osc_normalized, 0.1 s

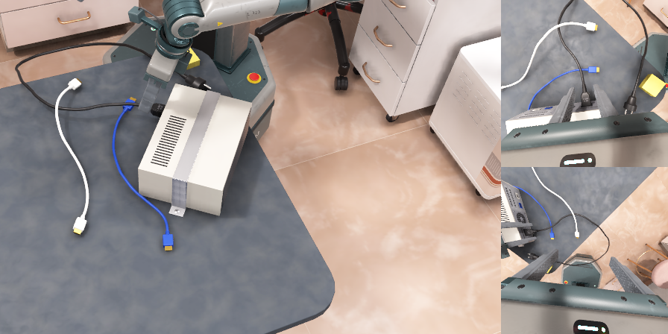R 623 49 269, 0 0 -100, 0 -100 0, 128. L 636 286 84, 8 -25 -96, -96 -28 0, 46. Camera 1508 901 1254, -56 -23 -79, -50 86 10

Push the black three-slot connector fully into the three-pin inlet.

[0.000, 0.000, 0.000, 0.000, 0.000, 0.000, -1.00, 0.017, -0.046, 0.051, 0.075, 0.018, -0.001, 0.28]
